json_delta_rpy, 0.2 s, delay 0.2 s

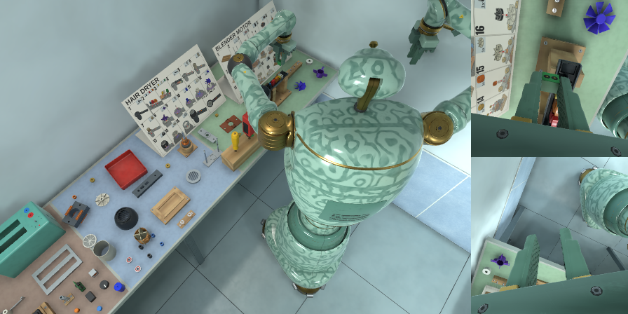R 399 -278 1162, 0 0 -100, -100 1 0, 25. L 596 175 976, -1 0 -100, -65 -76 0, 19. Base. Camera -517 327 2029, 50 4 -86, 1 -100 -4

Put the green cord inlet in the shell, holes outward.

{"left": {"position": {"x": -3.4, "y": -3.5, "z": -1.0}, "grip": 0.14}}
